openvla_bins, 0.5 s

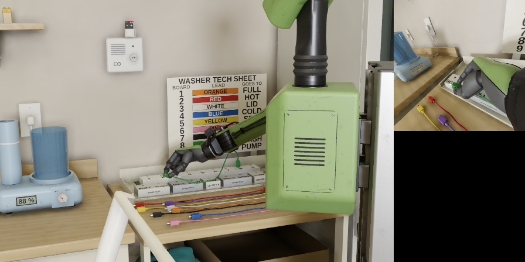R -90 140 1735, -62 74 -28, -61 -22 76, 2, tips 17 35 124, 16 61 125, 7 44 66, -10 42 58. Base. Camera 542, -1 -98 -19

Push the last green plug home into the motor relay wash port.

107 103 150 195 148 142 1 128 128 128 128 128 128 128 128 128 128 128 129 128 128 128
